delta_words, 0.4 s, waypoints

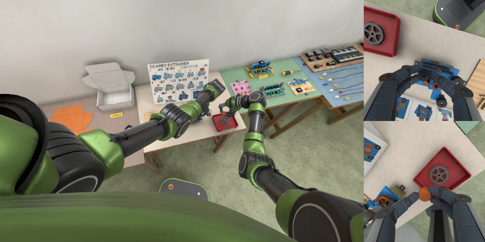R 269 829 475, -18 98 10, 88 21 -43, 19, tips 0 -19 145, 12 17 146, -12 18 146. L 115 845 469, 2 100 0, -91 2 -40, 17, tips 0 19 145, 12 -15 146, -12 -15 147. Base. Head 13 63. Camera 961, 0 89 45, 100 0 0

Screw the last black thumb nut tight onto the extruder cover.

R right 0 close 15t500506498i500495498m500494498 L left 1 down 1 away 1 cw 58 tipleft 1 close 15t500495499i500502500m500504499 B500500500
